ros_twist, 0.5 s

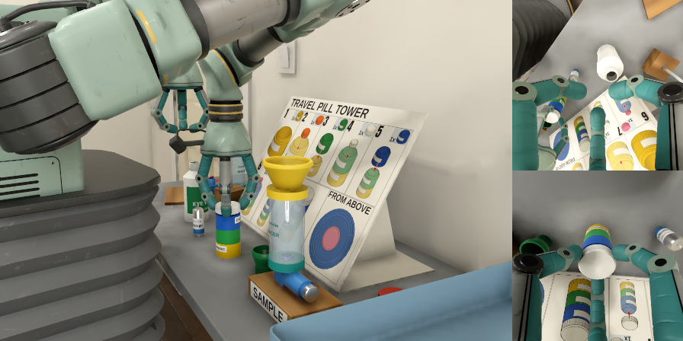R 384 0 95, 0 0 -100, 58 81 -1, 40, tips 0 -28 147, 24 13 147, -25 14 147. L 406 199 199, 0 0 -100, 45 89 0, 28, tips 0 22 132, 19 -11 132, -19 -11 132. Base. Camera -51 -686 340, 57 79 -22, 81 -59 0

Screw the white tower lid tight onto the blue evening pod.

right_twist: {linear: {x: -0.001, y: 0.000, z: -0.011}, angular: {x: 0.01, y: 0.00, z: -1.76}}
right_gripper: {position: 0.023}
right_thumb: {thumb_x: 0.000, thumb_y: 0.033, thumb_z: -0.017}
right_index: {index_x: -0.038, index_y: -0.019, index_z: -0.026}
right_middle: {middle_x: 0.037, middle_y: -0.021, middle_z: -0.025}
left_twist: {linear: {x: 0.000, y: 0.000, z: 0.000}, angular: {x: 0.00, y: 0.00, z: 0.00}}
left_gripper: {position: 0.028}
left_thumb: {thumb_x: 0.000, thumb_y: 0.000, thumb_z: 0.000}
left_index: {index_x: 0.000, index_y: 0.000, index_z: 0.000}
left_middle: {middle_x: 0.000, middle_y: 0.000, middle_z: 0.000}
cmd_vel: {linear: {x: 0.000, y: 0.000}, angular: {z: 0.000}}
